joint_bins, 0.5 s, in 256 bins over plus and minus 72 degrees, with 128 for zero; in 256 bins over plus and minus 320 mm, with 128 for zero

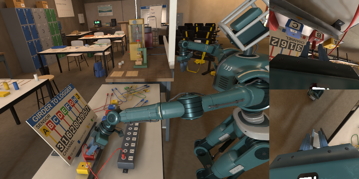R joints 115 90 -99 117 103 -107 70, 318 -410 219, -8 6 -99, 65 76 -1, 29. L joints 93 35 -118 39 -90 40 -144, 731 457 122, 60 24 -76, -38 92 -1, 29. Torso joints 369. Base. Camera 360 938 672, 25 -87 -42, -97 -25 -6

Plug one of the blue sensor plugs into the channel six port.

128 128 128 128 128 128 128 66 146 139 121 155 119 136 143 66 128 128 128 128
